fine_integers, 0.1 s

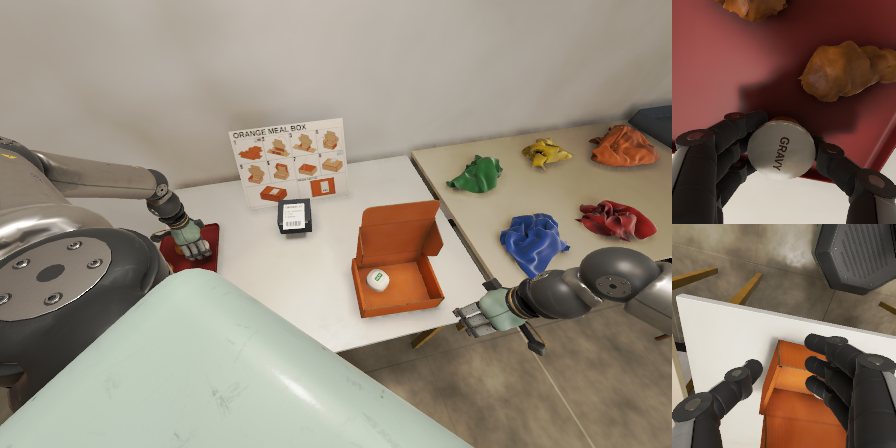R 460 -143 165, 10 18 -98, -88 48 0, 40, tips 0 -30 145, 23 28 147, 0 28 147, -23 28 147. L 265 685 34, 1 0 -100, 59 81 1, 44, tips 0 30 145, 23 -24 146, 0 -32 147, -23 -24 146. Base. Head 32 53. Camera 118 42 783, 51 32 -80, 52 -85 0
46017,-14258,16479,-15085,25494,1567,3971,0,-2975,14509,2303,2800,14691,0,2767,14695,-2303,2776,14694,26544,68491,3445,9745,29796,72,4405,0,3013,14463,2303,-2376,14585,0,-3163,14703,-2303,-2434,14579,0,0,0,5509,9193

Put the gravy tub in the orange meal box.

45993,-14266,16490,-15083,25488,1566,3995,0,-3011,14536,2303,2806,14697,0,2757,14701,-2303,2767,14700,26464,68479,6012,9733,29803,53,2946,0,2280,14346,2303,-2244,14569,0,-2013,14500,-2303,-2303,14565,1,6,1,5503,9193
